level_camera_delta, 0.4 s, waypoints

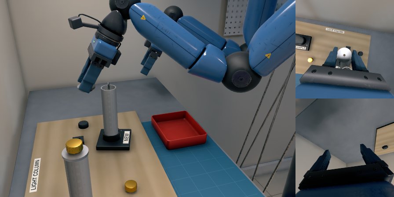R -11 360 1053, -47 88 -1, 1 0 -100, 94. L -162 270 662, -49 86 -13, -26 0 96, 44. Base. Camera 484, 0 43 90, 100 0 0

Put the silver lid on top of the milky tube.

R500499500 L551477533500496499494 B500500500
